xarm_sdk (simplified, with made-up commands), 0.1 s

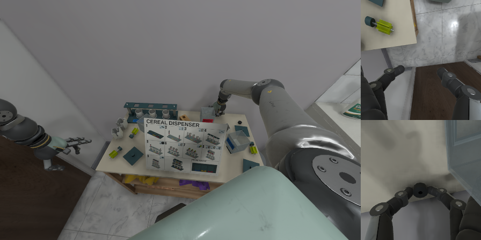R 622 -575 20, 16 -6 -99, 63 77 6, 24, tips 0 -23 145, 23 99 132, 0 19 146, -23 97 134. L 554 332 175, 0 0 -100, -74 68 0, 60, tips 0 40 145, 23 -103 129, 0 -38 147, -23 -102 129. Base. Head -25 48. Camera 127 -34 711, 60 -28 -75, -42 -91 0
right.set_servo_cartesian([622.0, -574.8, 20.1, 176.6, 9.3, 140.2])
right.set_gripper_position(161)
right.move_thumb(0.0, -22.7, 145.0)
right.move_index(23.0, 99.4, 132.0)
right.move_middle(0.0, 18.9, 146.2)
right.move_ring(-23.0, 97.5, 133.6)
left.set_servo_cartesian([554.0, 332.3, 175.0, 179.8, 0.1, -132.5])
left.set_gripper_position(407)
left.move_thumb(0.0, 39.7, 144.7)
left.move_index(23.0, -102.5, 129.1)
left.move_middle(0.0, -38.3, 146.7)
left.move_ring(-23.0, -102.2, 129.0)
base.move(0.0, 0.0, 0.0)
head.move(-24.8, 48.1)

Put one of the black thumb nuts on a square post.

right.set_servo_cartesian([622.6, -575.1, 27.0, 176.6, 9.3, 140.2])
right.set_gripper_position(49)
right.move_thumb(0.0, -8.7, 139.9)
right.move_index(23.0, 93.5, 137.0)
right.move_middle(0.0, -2.0, 137.7)
right.move_ring(-23.0, 93.8, 136.8)
left.set_servo_cartesian([554.0, 332.1, 175.0, 179.8, 0.1, -132.5])
left.set_gripper_position(414)
left.move_thumb(0.0, 40.1, 144.7)
left.move_index(23.0, -101.7, 129.9)
left.move_middle(0.0, -38.6, 146.7)
head.move(-24.7, 48.1)
